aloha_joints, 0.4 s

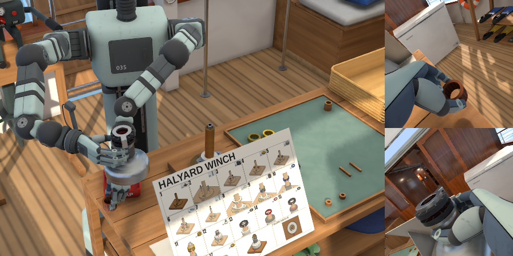R joints 117 18 8 58 -62 -2 52, 676 -82 287, -4 100 -7, 100 4 0, 44, tips 12 11 104, 17 67 105, 3 68 105, -10 69 102. L joints 109 -16 47 62 37 2 15, 621 -134 49, 6 -37 -93, -99 -15 -1, 21, tips 13 -14 104, 12 -61 105, 6 -36 57, -8 -34 51. Torso joints 696. Base. Camera 1838 -141 1172, -79 16 -59, 20 98 0
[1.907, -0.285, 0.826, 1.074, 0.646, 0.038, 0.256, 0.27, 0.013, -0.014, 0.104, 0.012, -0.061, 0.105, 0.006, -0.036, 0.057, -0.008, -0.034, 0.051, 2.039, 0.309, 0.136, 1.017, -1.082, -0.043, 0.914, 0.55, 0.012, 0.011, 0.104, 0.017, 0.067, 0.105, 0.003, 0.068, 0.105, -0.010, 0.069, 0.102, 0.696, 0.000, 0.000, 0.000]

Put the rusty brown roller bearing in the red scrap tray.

[2.078, -0.175, 0.914, 1.390, 0.718, 0.111, 0.363, 0.09, 0.013, -0.023, 0.104, 0.013, -0.055, 0.104, 0.006, -0.037, 0.054, -0.008, -0.035, 0.048, 2.043, 0.308, 0.134, 1.021, -1.082, -0.042, 0.913, 0.37, 0.015, 0.049, 0.092, 0.017, 0.045, 0.100, 0.003, 0.056, 0.103, -0.009, 0.062, 0.101, 0.697, 0.000, 0.000, 0.000]
